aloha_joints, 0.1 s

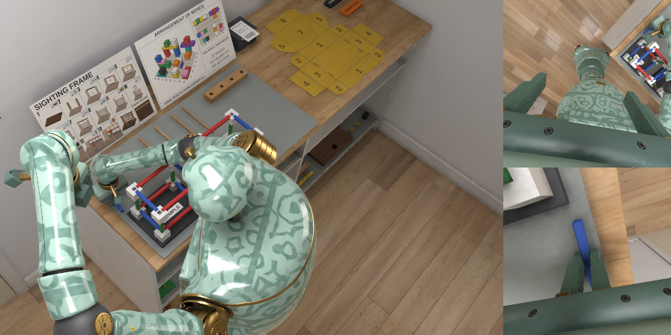R joints 41 26 -51 65 75 -96 -92, 490 -248 27, 0 0 -100, 54 84 0, 11. L joints 150 25 -101 84 -93 141 -172, 326 123 674, 0 0 -100, 0 -100 0, 110. Torso joints 496. Base. Camera -59 533 1612, 6 -55 -83, -97 -24 9
[2.624, 0.443, -1.768, 1.471, -1.618, 2.463, -3.000, 1.00, 0.718, 0.447, -0.883, 1.129, 1.302, -1.678, -1.599, 0.10, 0.496, 0.000, 0.000, 0.000]

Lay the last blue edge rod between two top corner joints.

[2.624, 0.444, -1.768, 1.471, -1.618, 2.463, -3.000, 1.00, 0.730, 0.480, -0.874, 1.215, 1.358, -1.766, -1.529, 0.00, 0.496, 0.000, 0.000, 0.000]
